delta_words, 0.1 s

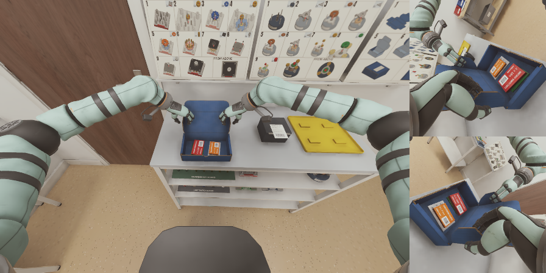R 105 405 422, 0 97 26, -100 0 0, 27, tips 13 20 105, 18 59 105, 3 60 105. L -90 404 425, 1 96 26, -100 0 3, 28, tips 13 -19 104, 18 -59 105, 4 -59 105. Base. Head 0 45. Camera 548, 0 76 65, 100 0 0

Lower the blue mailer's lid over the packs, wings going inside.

R close 10t500506500i500495500m500495500 L right 0 close 9t500496500i500505500m500505500 B500500500
